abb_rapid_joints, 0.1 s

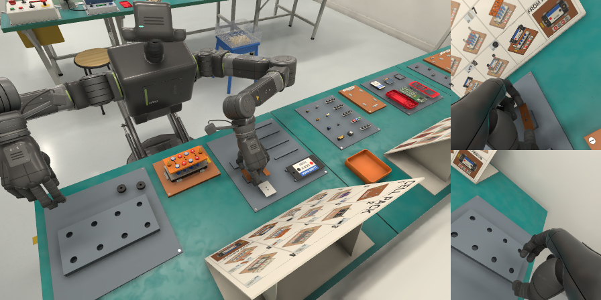R joints 143 74 -84 105 89 -91 30, 524 -382 146, 1 0 -100, 100 0 1, 38, tips 15 20 125, 24 74 125, 6 73 125, -10 40 66, -21 39 59. L joints 125 32 -90 99 69 -81 69, 630 90 18, 0 0 -100, -100 0 0, 25, tips 16 -19 106, 16 -75 107, 6 -44 68, -10 -40 60, -21 -40 55. Torso joints 72. Base. Camera 960 -217 639, -55 37 -75, 50 86 5
T_ROB_R: MoveAbsJ [142.7,74.0,-83.5,104.7,88.7,-91.1,30.4], vmax, fine, tool0;
T_ROB_R: g_MoveTo 38.2;
T_ROB_R: Set_thumb [14.8,20.3,124.5];
T_ROB_R: Set_index [23.6,73.6,125.3];
T_ROB_R: Set_middle [6.3,73.4,125.0];
T_ROB_R: Set_ring [-9.9,39.9,66.4];
T_ROB_R: Set_little [-21.5,39.1,59.4];
T_ROB_L: MoveAbsJ [125.2,31.8,-90.3,99.3,68.6,-81.0,69.3], vmax, fine, tool0;
T_ROB_L: g_MoveTo 25.4;
T_ROB_L: Set_thumb [15.9,-19.1,106.3];
T_ROB_L: Set_index [16.3,-75.1,107.4];
T_ROB_L: Set_middle [6.4,-43.9,67.9];
T_ROB_L: Set_ring [-9.6,-40.1,60.0];
T_ROB_L: Set_little [-21.1,-39.6,54.5];
Set_torso [72.5];
Set_base [0.0,0.0,0.0];

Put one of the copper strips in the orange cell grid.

T_ROB_R: MoveAbsJ [142.8,74.1,-83.5,104.7,88.8,-91.2,30.3], vmax, fine, tool0;
T_ROB_R: g_MoveTo 37.9;
T_ROB_R: Set_thumb [15.0,20.5,124.0];
T_ROB_R: Set_index [23.6,73.7,124.7];
T_ROB_R: Set_middle [6.2,73.6,125.1];
T_ROB_R: Set_ring [-9.9,39.9,66.5];
T_ROB_R: Set_little [-21.3,39.1,59.2];
T_ROB_L: MoveAbsJ [128.9,29.3,-89.6,98.8,72.0,-83.6,70.4], vmax, fine, tool0;
T_ROB_L: g_MoveTo 10.8;
T_ROB_L: Set_thumb [16.1,-21.9,105.5];
T_ROB_L: Set_index [16.3,-72.1,106.7];
T_ROB_L: Set_middle [6.4,-43.9,65.4];
T_ROB_L: Set_ring [-9.6,-40.2,58.7];
T_ROB_L: Set_little [-21.0,-40.2,52.8];
Set_base [0.1,-0.1,0.0];
